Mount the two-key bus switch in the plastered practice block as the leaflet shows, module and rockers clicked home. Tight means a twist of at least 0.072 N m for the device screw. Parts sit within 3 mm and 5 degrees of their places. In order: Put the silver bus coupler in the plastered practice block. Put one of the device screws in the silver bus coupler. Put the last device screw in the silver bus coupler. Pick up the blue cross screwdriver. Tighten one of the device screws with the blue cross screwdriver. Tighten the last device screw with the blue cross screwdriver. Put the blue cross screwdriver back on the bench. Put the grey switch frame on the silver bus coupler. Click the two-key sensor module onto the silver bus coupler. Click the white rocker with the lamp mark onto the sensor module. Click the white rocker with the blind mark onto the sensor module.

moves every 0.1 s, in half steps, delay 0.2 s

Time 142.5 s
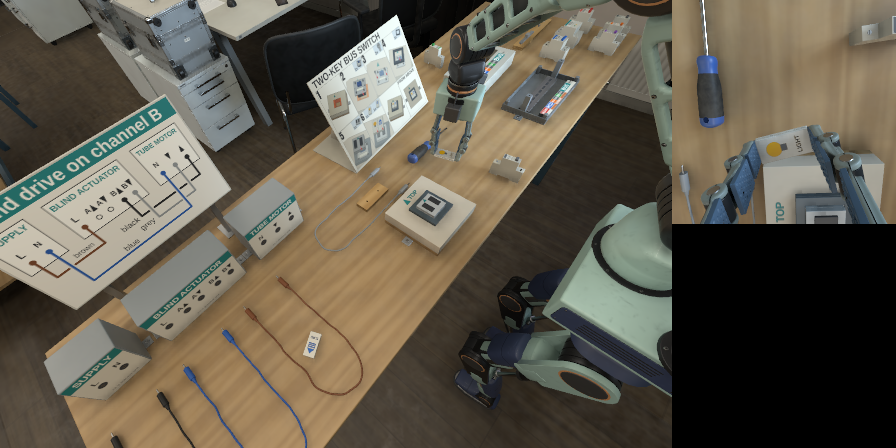C556 R556655410500600500587500451053e576532343

R449502393500518500500e501488432
R453502399497518500500
R462502419497514500500
R474502443499510502500
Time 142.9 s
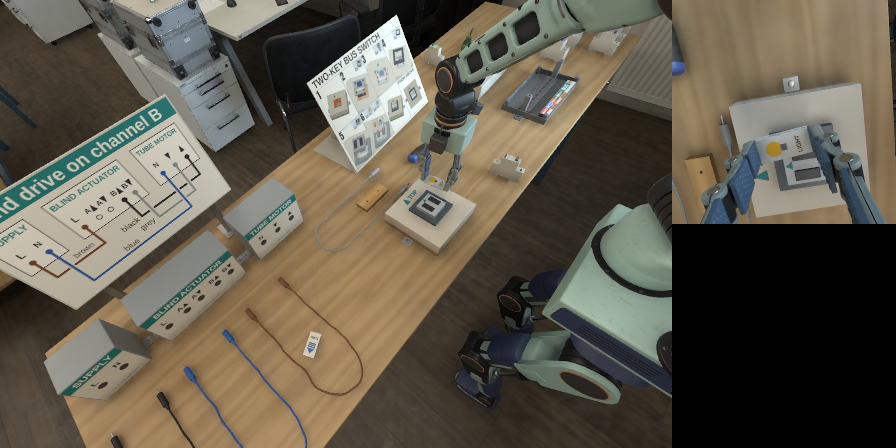C556 R544656383500600501578500438053e577528328

R486500469499506502500
R495500491
hold
hold
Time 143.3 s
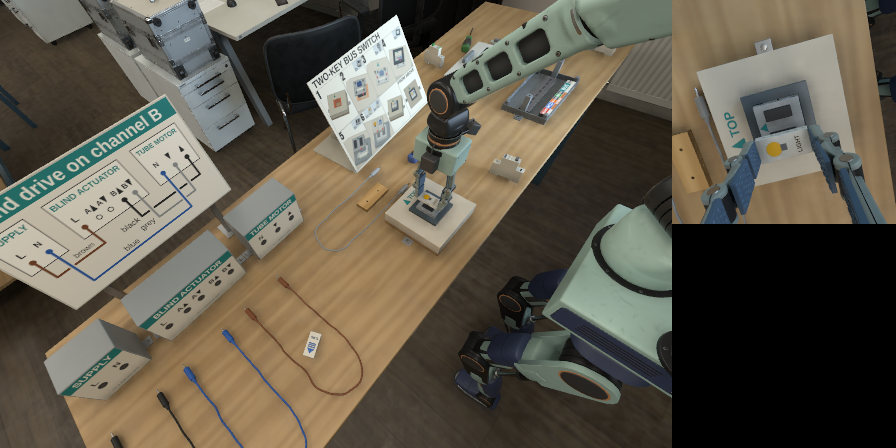C556 R540656372500600500574500433053e578526321

hold
R502516501
R502530501
R503532500
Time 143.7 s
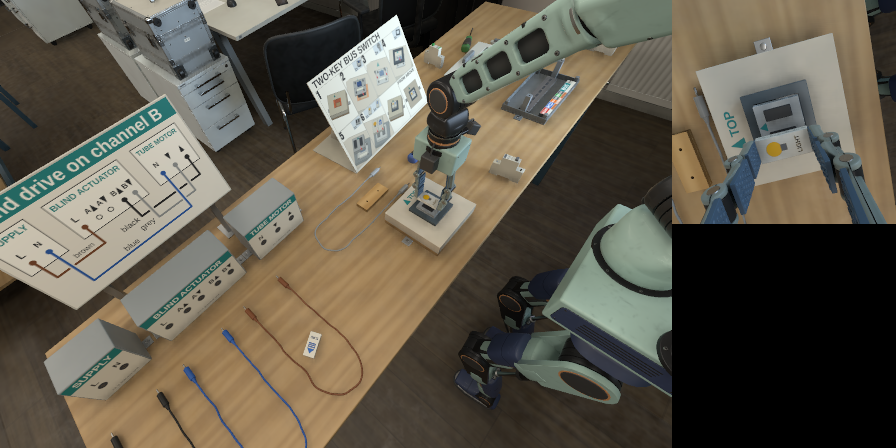C556 R539656372499600500574500433053e578526321

R501524498
R500520500
R500520500
R502524501
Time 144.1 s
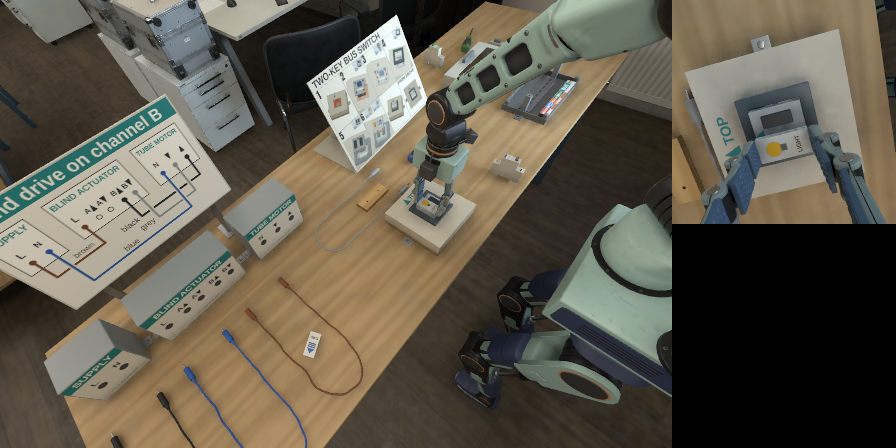C556 R540662372499600500574500433053e574529322

R502530501
R502532501
hold
hold
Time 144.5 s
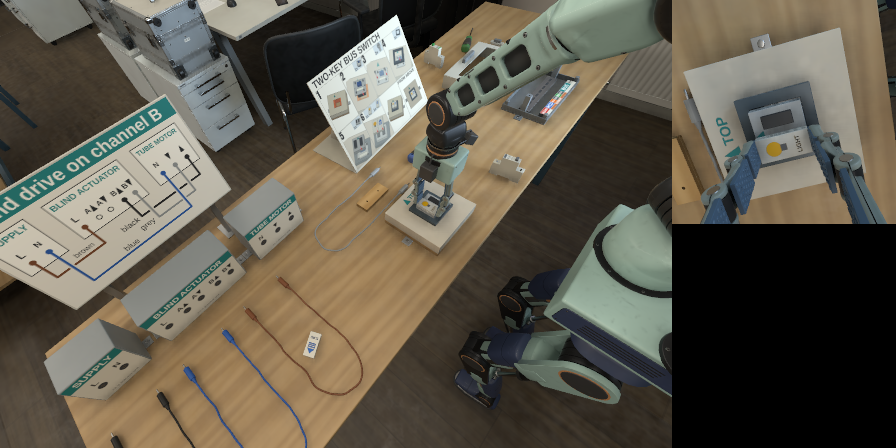C556 R540663372499600500574501433053e573529323

R502522501
R502514501
R500504500
R502498501
R502496501
